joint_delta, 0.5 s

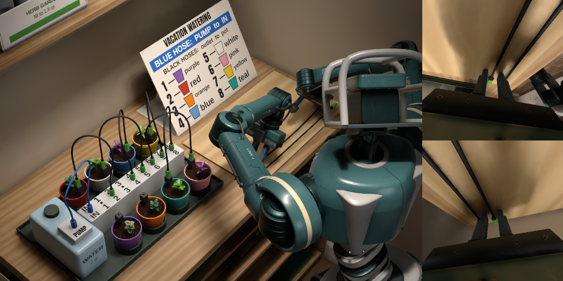R joints 99 40 -123 90 -112 82 -51, 530 -351 26, 16 -53 -83, 96 28 1, 22. L joints 90 -10 -112 63 -81 100 -3, 433 -6 28, -14 47 -87, -96 -28 0, 22. Torso joints 374. Base. Camera -671 911 1488, 60 -41 -69, -56 -83 1

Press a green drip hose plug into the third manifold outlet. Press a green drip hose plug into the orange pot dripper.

R499494489496483510508500 L499496492499502516500500 B500500500
